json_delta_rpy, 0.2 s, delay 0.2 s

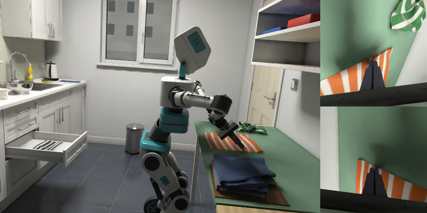R 462 -185 833, 72 6 -69, -69 3 -72, 2. L 448 137 833, 65 -36 -67, 75 19 63, 2. Base. Camera 10 -1692 1353, -4 98 -20, 100 6 7

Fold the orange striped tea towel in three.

{"right": {"rotation": {"roll": 0.0, "pitch": 0.2, "yaw": 0.0}, "grip": 0.17}, "left": {"grip": 0.18}}
